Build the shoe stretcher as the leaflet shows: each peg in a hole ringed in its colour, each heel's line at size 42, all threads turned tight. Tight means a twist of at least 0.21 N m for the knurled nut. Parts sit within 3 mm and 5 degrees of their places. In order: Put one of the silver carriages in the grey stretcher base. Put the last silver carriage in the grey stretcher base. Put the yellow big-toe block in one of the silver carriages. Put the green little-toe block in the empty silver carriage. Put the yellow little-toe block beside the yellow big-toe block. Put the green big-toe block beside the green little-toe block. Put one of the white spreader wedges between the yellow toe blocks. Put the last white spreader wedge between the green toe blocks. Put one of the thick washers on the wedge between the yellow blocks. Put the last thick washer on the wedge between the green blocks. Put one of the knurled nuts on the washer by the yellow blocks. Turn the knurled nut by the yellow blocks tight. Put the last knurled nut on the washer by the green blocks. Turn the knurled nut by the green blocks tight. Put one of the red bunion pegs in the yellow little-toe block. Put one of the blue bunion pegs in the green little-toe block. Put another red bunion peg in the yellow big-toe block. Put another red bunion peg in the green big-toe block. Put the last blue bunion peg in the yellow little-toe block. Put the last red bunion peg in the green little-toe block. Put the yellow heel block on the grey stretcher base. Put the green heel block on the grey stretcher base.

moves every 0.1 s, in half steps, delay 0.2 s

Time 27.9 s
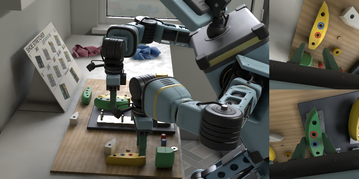C523 R485668595500600500505500600041e513615667 L510677537500600500489500599049e555620474

hold
hold
hold
R500508500500500502500 L500516500
R500516500 L500532500
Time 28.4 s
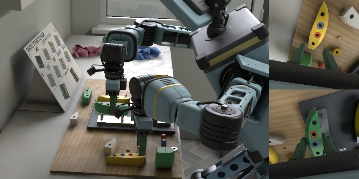C523 R485669594500600500507500600041e513616665 L510677537500600500489500599049e555620474

R500520502500500502500 L500540500500500498500
R498520502 L500538500
R500526500 L500530500
R500530500 L500520500
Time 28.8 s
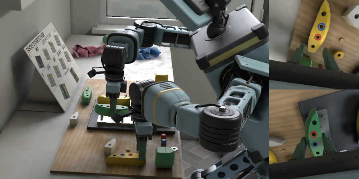C523 R485673594499600501507500600041e513617666 L510683537501600500489500599049e554623474

R500528500 L500510500
R500520500 L500504500
R500512500
hold
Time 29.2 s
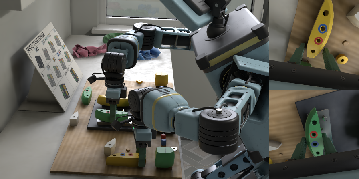C523 R485679594499600501507499600041e513621666 L510687537501600500489500599049e554624474

hold
R500504500500500500510 L500500500500500500481
hold
hold
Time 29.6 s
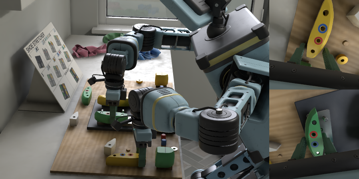C523 R485679594499600500507500600042e513621666 L510687537501600500489500599048e554624474

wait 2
L500500500500500500493
L500494500500500500504
L500486500
L500474500
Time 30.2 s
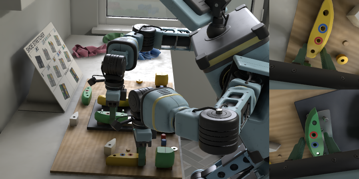C523 R485680594499600500507500600051e513621666 L510687537501600500489500599035e554623474

L500464500
L498460500
L500464500e504484499
L500474500
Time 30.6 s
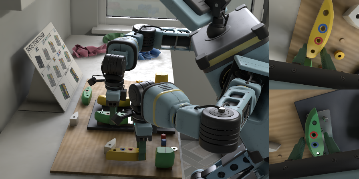C523 R485680594499600500507500600051e513621666 L510680537501600500489500599035e554622474

L500488500
hold
hold
R500470500 L497478525
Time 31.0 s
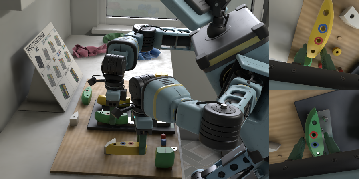C523 R485680594499600500507500600051e513621666 L510677537501600500489500599035e554620474

R499440504500498500500e502464502 L494460554
R492426520500488500500e503454516 L489458588e424464548
R482430544500472500495 L485470613e405456567
R470456573500452500500 L484478627e398458585
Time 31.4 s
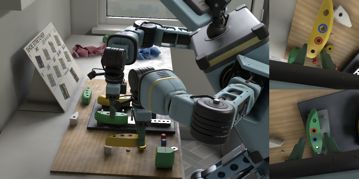C523 R484672595499600500505500600051e513617666 L509672544501600500489500599035e549618476

R460490598500438500500 L485484629e405466596
R456506608500430498500 L485486631e413472605
R454510611502428498500 L485488633e422474613
R456512610502428500500 L487492631e434478619
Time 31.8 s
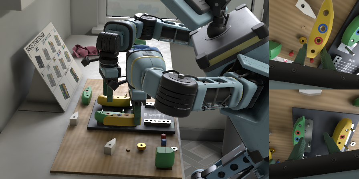C523 R476664615499600499461500592046e513614683 L505666575501600500489500599035e524608500

R456512610500428500500 L485492629
R454514609500428500500 L485492629502498502500
R454516609500428500500 L485494629
R456518608500430502500 L483498630
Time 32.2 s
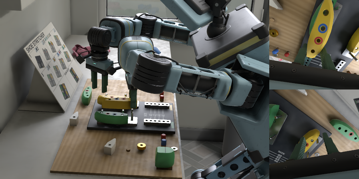C523 R468666636500600499424500565046e515616695 L503665600501600500489500599035e514605520

R458518608500430502500e516510548 L483500630
R460522599502434500500e513508534 L485506623
R464522587502442500500e509508523 L487514609
R473526562500458502500 L489524578
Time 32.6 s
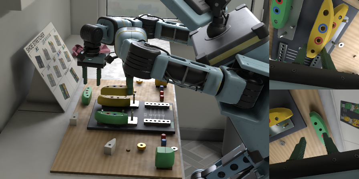C523 R458671662500600499401500513046e519620709 L500665631501600500488500599035e508606554

R483524538500474502500 L491528547
R493516516502486500500 L493520518
L496506503500500500500
R500500500
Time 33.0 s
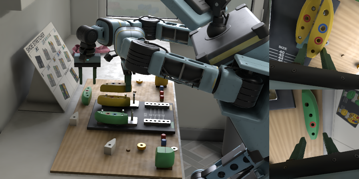C523 R454676672500600500401500490046e520623711 L498670644501600500488500599035e509609567

hold
R500502500 L500502500
R500516500 L500508500
R502530498 L500514500
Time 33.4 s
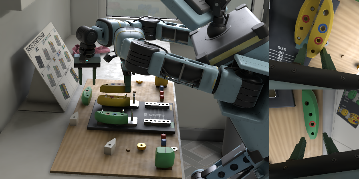C523 R454676672500600500401500490046e520623711 L498670644501600500488500599035e509609567

R502538500 L498520500
R500538500 L498522500502500500500
R500532500 L500526500
R500520500 L500528500
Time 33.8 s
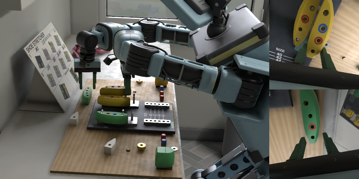C523 R454683672500600500401500490046e520627711 L498674644501600501488500599035e508612567

R500510500 L500528500
L500522500
L500512500
hold
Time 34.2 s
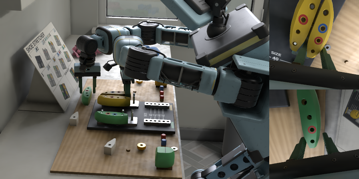C523 R454686672500600500401500490046e520628711 L498680644502600501488499599035e508615567

L500502500
hold
R500500500498500500480 L500502500500500500510
L500502500500500500506
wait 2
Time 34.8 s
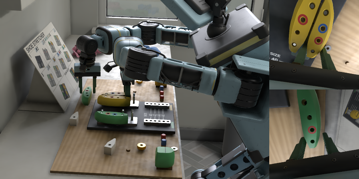C523 R454686672500600499401500490034e520628712 L498680644501600501488499599044e508615567

hold
R500492500500500500493
R500482500502500500504
R500468500
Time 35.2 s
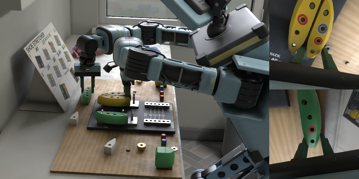C523 R454686672500600500401500490032e520628712 L498681644502600501488499599041e508615567

R500460500
R500458500
R500466500
R500480500
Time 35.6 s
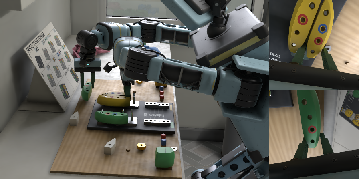C523 R454678672500600500401500490032e520625711 L498681644501600501488499599041e508615567

hold
hold
R500500498498500500500
L500494500
R500500500 L500466500
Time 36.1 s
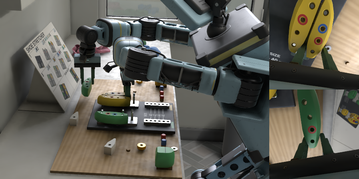C523 R454676672500600500401500490032e520624711 L498681644501600501488499599041e508615567

L499434496500502500500
L495418474500514500500
R504496497500504500500 L494422448500532500500
R514482477500516500500e500482498 L487454411500556500500e498472415
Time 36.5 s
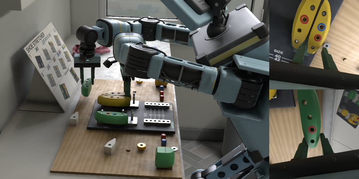C523 R454676672500600500401500490032e520624711 L498673643501600501488499599041e508611566

R528466454500530500500 L483490383498574500500e497494389
R545464426500548500500 L480508369498582500500
R559474405500564500500 L481512371500582500500
R567482393498572500500 L481516371500584500500
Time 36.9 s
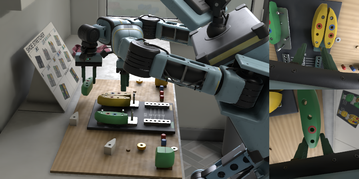C523 R457672667499600500400499502032e520621711 L495663626501600500526499596041e508606549

R568484391498574498500e487486464 L482516369498584500500
R569486393498574498500e485484456 L483518371498582500500
R569488393498574498500e483482444 L481518373500582500500
R568490391498574500500e483482436 L481520371500584500500
